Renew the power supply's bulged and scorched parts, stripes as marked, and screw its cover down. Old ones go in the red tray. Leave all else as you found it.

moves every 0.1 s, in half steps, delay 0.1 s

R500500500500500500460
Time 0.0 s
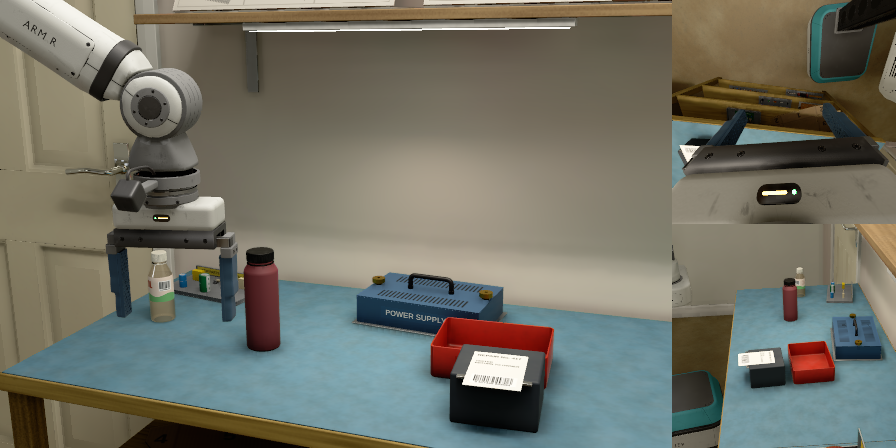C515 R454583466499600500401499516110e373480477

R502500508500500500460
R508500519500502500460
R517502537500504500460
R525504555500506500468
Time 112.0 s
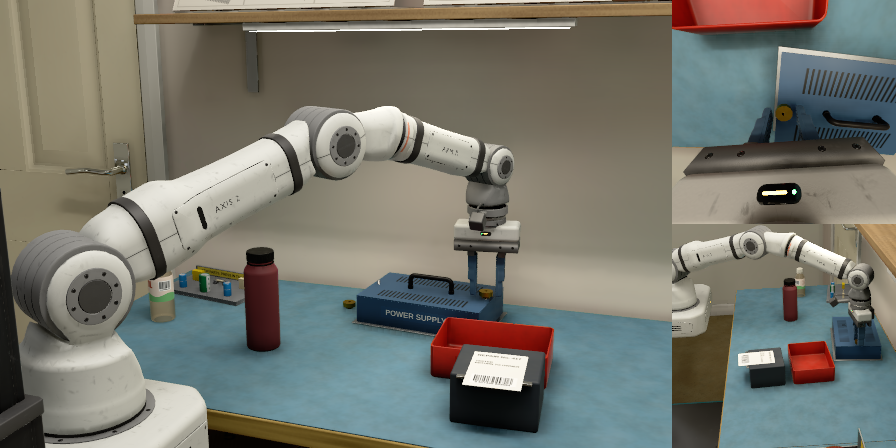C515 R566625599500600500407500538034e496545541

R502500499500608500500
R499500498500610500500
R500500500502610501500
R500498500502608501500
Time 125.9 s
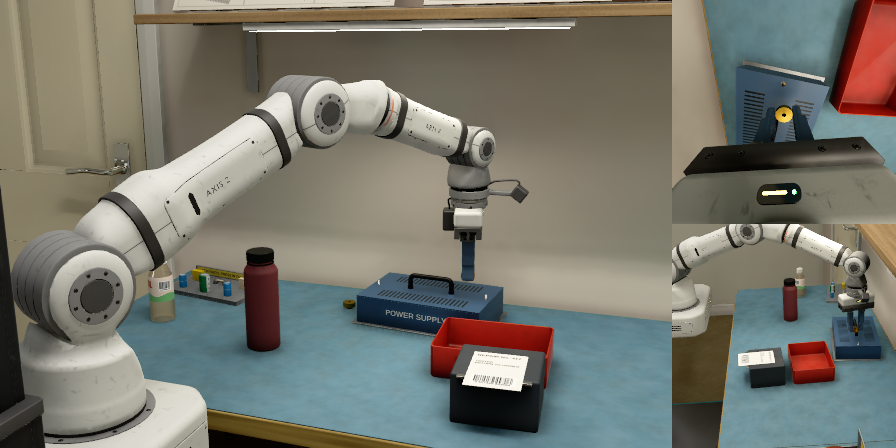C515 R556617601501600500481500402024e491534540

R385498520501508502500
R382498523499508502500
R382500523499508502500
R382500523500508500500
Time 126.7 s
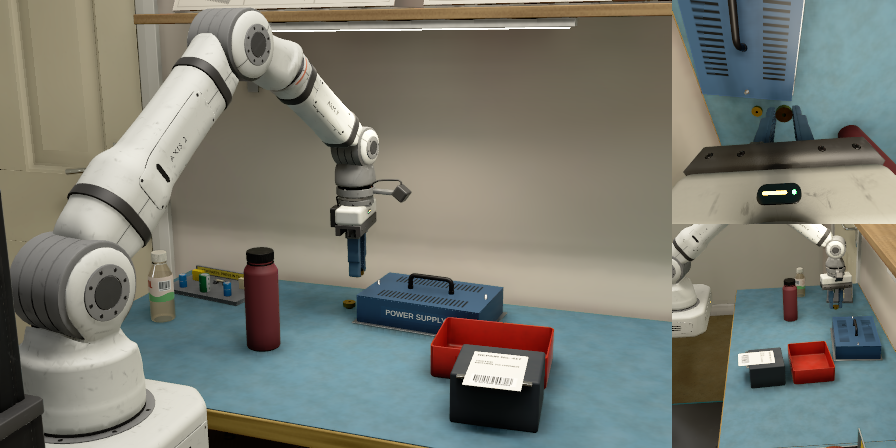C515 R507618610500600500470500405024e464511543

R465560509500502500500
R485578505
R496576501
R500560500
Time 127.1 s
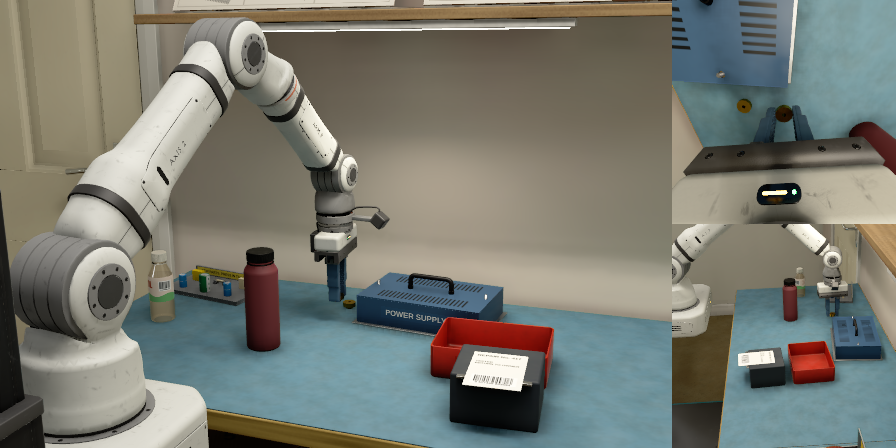C515 R500632612500600500468500405024e462514547

R500538500
R499524498500500500510
R500510500
hold
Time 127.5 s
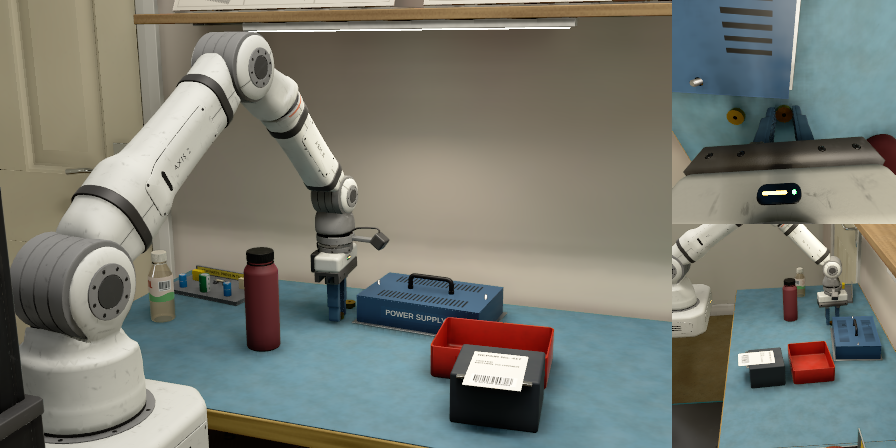C515 R500639612500600500468500405024e464519550

hold
R501500498
hold
hold
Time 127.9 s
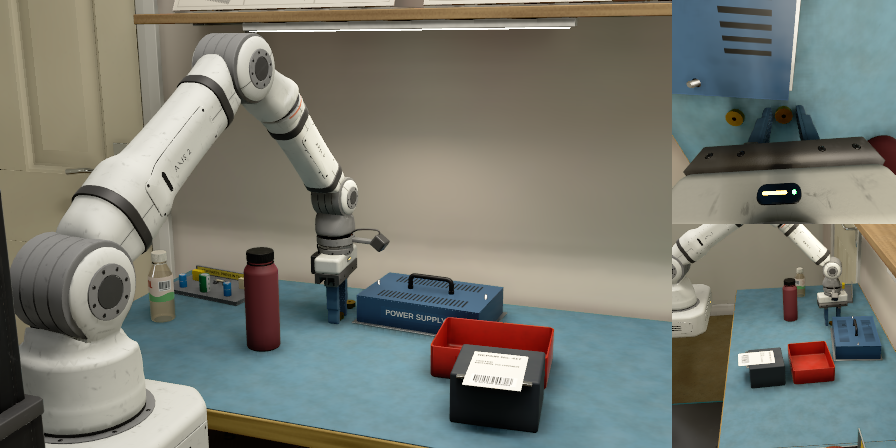C515 R500640611500600500468500405034e464519551

hold
R498488501
R500474500
R500452500
R502434499
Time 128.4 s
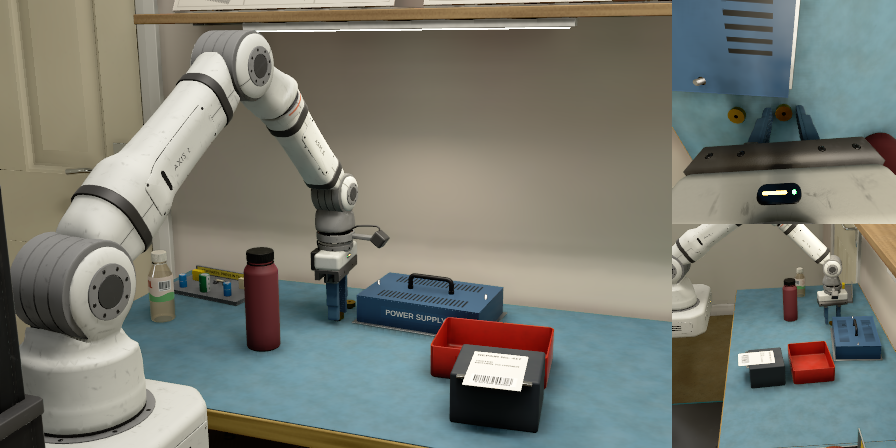C515 R500637611500600500468500405034e464518550

R508420498500502500500
R520414498
R543428497500504500500
R564448497500506500500
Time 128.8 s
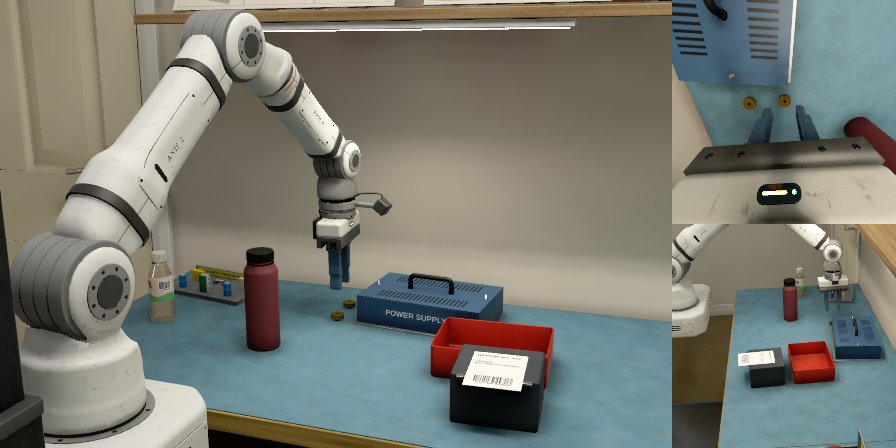C515 R502621611501600500467500406034e462511544

R587472497500508500500
R603488496500510500500
R610498496500510500500
R606500497500508500500
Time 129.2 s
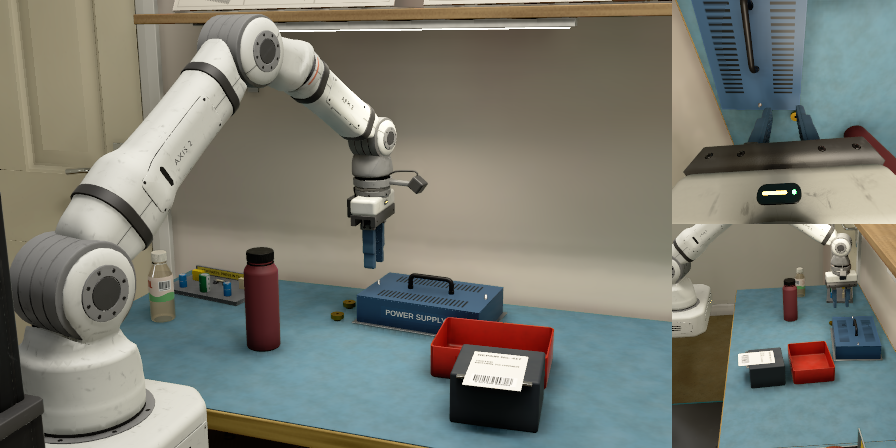C515 R520613611500600500461500408034e469514543

R591500496500508500500
R574500496500508500500
R551500497
R531500499499502498500
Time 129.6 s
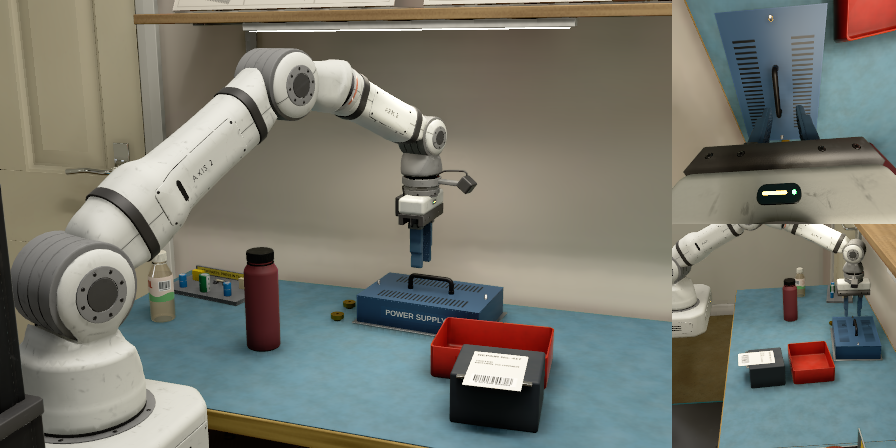C515 R540613610500600500456500410034e481526544

R515500500
hold
hold
hold
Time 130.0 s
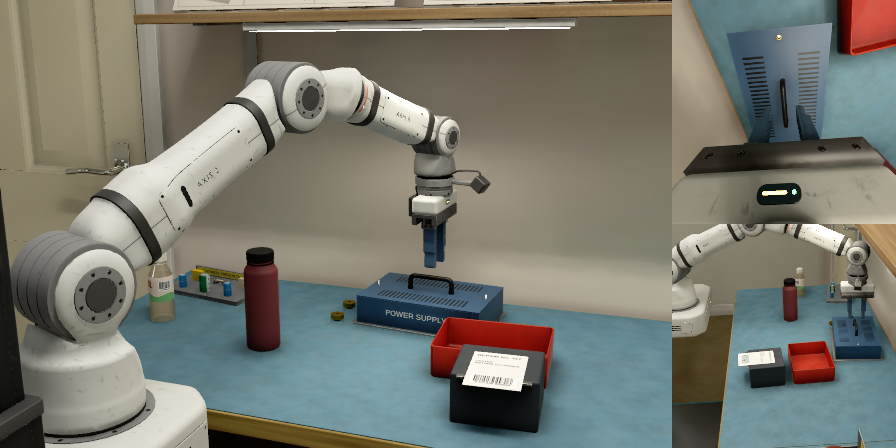C515 R544613610500600500455500411034e483529544

R500512500
R500526500502502499500
R498538501
R498540501
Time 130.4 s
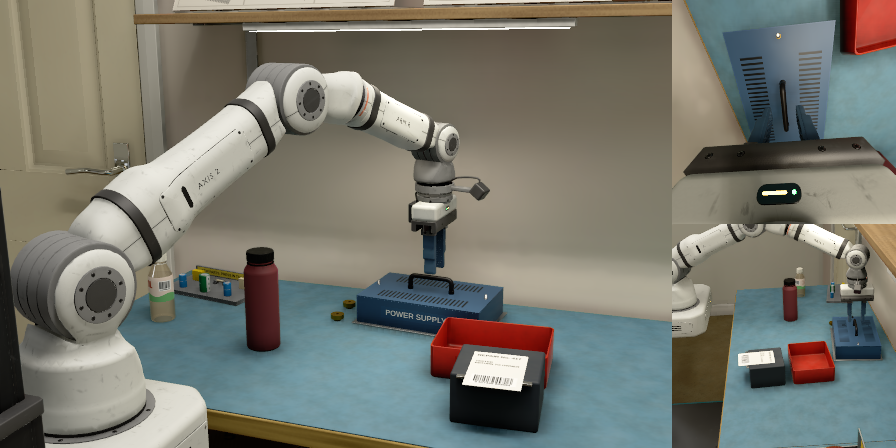C515 R544617610501600500454500411034e483530544

R498536499
R500528500
R500514500
hold
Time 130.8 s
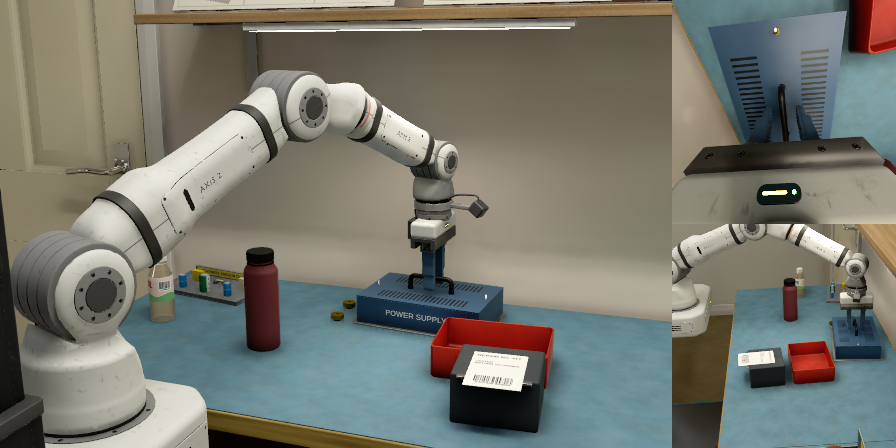C515 R544624610500600500454500411034e484533546

hold
R499498498500500500466
hold
R502500499
hold
R500500500
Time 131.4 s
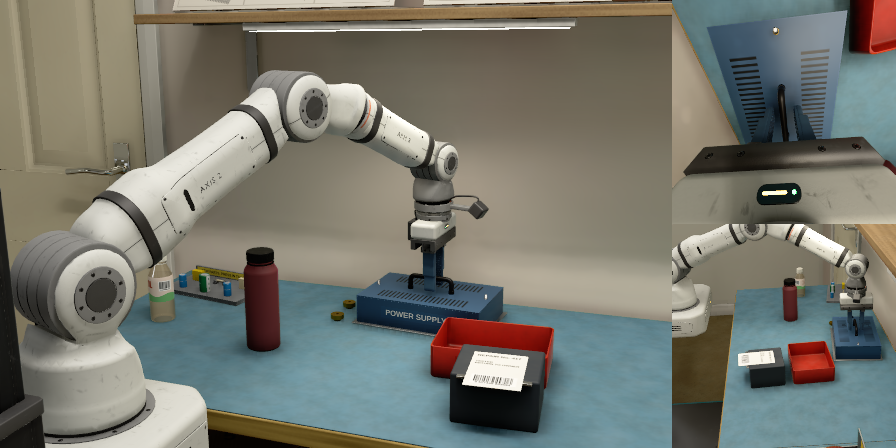C515 R544624610501600500454501411023e484533546

hold
hold
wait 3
R500490500
R500482500
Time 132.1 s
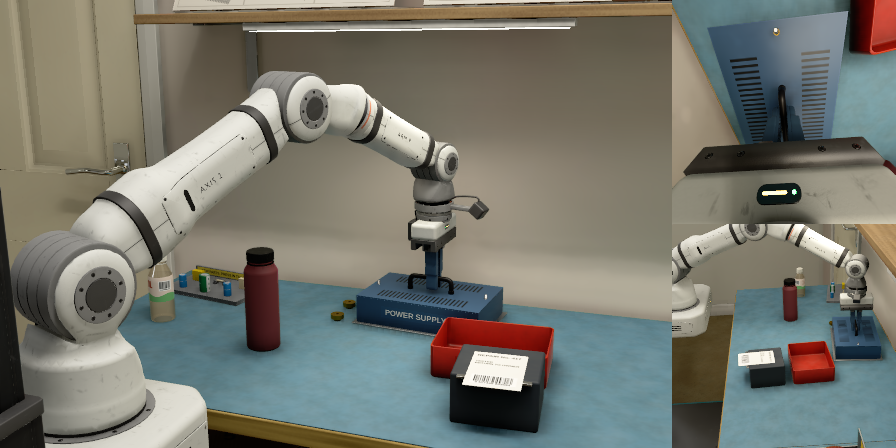C515 R544625610500600500454500411008e484533546

R500472500
R499466498
R499454498
R500442500
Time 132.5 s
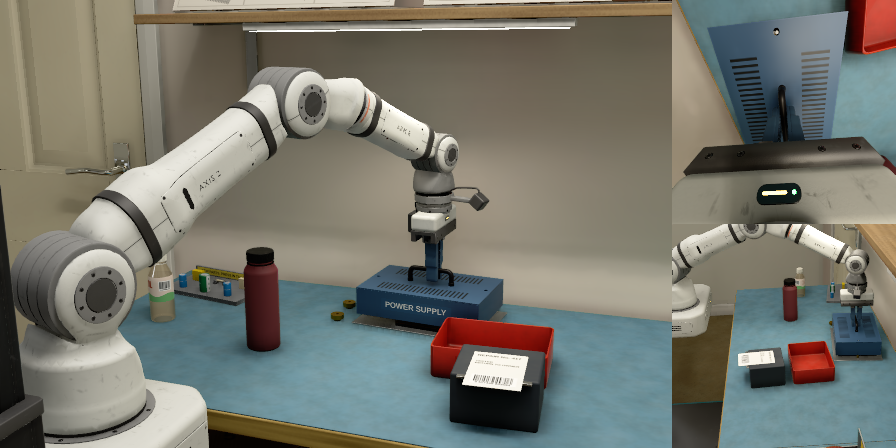C515 R544620610500600500454500411008e484531545

R499438498
R498442499
R493454492501506502500
R486472481501514502500
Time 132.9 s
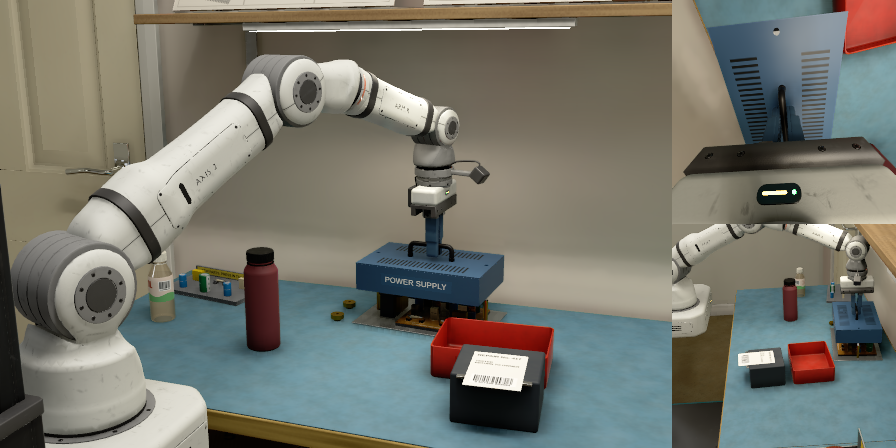C515 R544608610501600500454501411008e482527543

R475486466500524500500
R464494450500534500500
R451498435500546500500
R441498422501556502500
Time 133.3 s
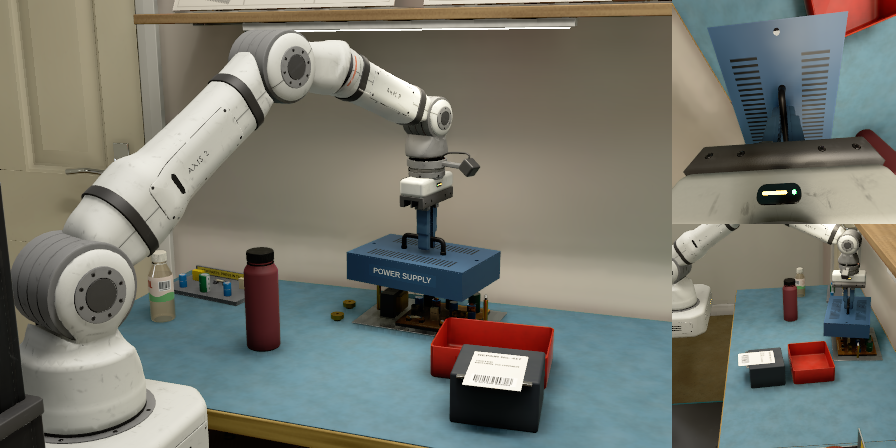C515 R539604603500600501439501421008e478516538

R434498411501564502500
R430496408499568502500
R430498406499568502500
R430500406498568501500
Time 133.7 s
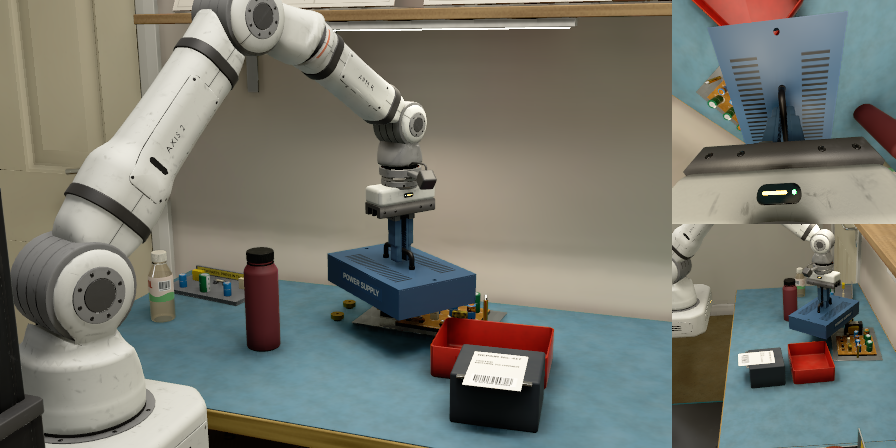C515 R525604584500600501410501457008e468500526

R430498406498566501500
R434498411501564502500
R443502423501556502500
R452508437499546502500
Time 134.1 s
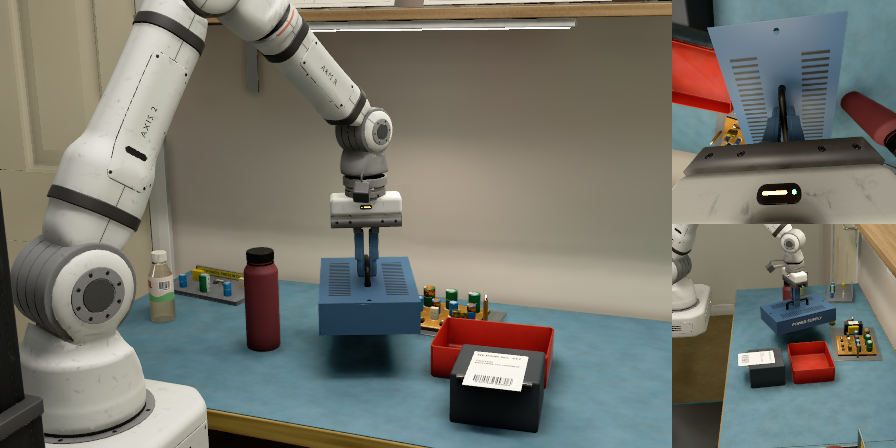C515 R510604564501600501400501507008e457488512

R466526456499532502500
R479546471500520500500
R492564486500510500500
R497572497
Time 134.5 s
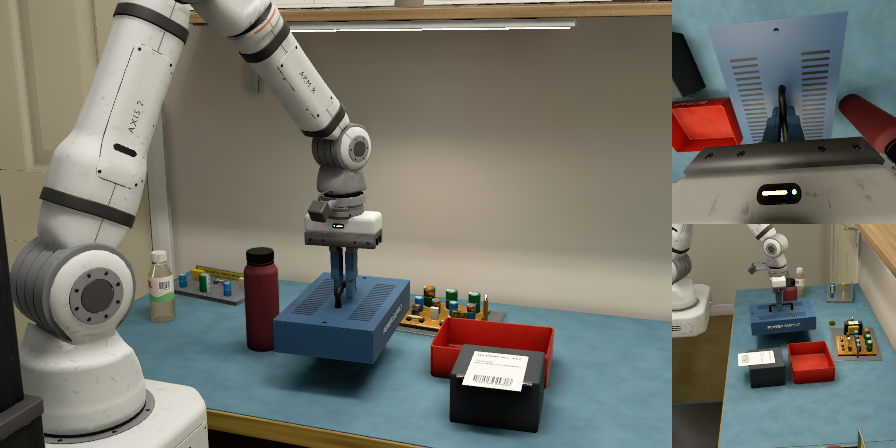C515 R502610554500600500406500533008e453486508

R501562502
R500546500500500500500
R500528500
R500518500500500500526
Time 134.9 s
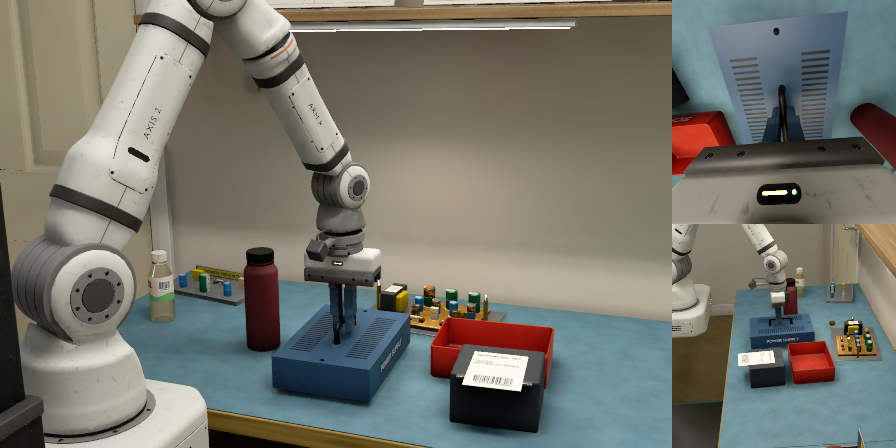C515 R502624553500600500406500534008e460491515

R500510500
hold
R500502500
hold
